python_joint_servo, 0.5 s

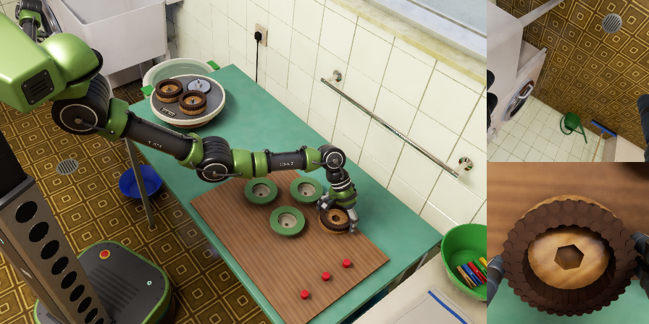R joints 50 45 44 -35 -69 -117, 469 -778 855, 0 0 -100, 28 96 0, 110, tips 0 -64 146, 12 63 147, -12 63 147. L joints 41 36 76 -30 -114 -46, 532 684 954, 33 34 -88, -94 6 -33, 126, tips 0 75 145, 12 -74 147, -12 -74 147. Torso joints 614. Base. Camera -372 -949 1981, 58 36 -73, 53 -85 0
right.servo_j([0.878, 0.794, 0.772, -0.603, -1.197, -2.048])
right.gripper.move(0.110)
right.move_thumb(0.000, -0.064, 0.146)
right.move_index(0.012, 0.063, 0.147)
right.move_middle(-0.012, 0.063, 0.147)
left.servo_j([0.715, 0.637, 1.331, -0.522, -1.983, -0.801])
left.gripper.move(0.126)
left.move_thumb(0.000, 0.075, 0.145)
left.move_index(0.012, -0.074, 0.147)
left.move_middle(-0.012, -0.074, 0.147)
torso.move(0.614)
base.move(0.000, 0.000, 0.000)

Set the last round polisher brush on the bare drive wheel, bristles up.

right.servo_j([0.879, 0.794, 0.754, -0.607, -1.180, -2.036])
right.gripper.move(0.088)
right.move_thumb(0.000, -0.047, 0.147)
right.move_index(0.012, 0.051, 0.148)
right.move_middle(-0.012, 0.051, 0.149)
